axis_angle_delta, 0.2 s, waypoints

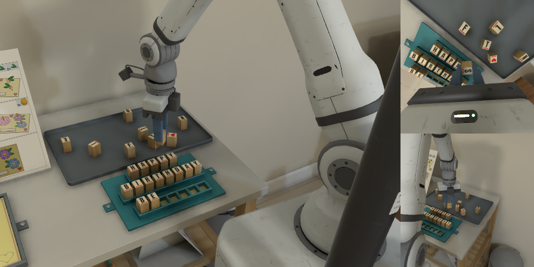R 495 182 98, 0 0 -100, 76 -65 0, 23. Base. Camera -284 480 670, 73 -38 -57, -43 -90 5

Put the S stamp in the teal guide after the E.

position: -6.1 2.2 -0.2; rotation: 0.02 0.02 1.00 15.0; gripper: 1.4
base: 0.0 0.0 0.0
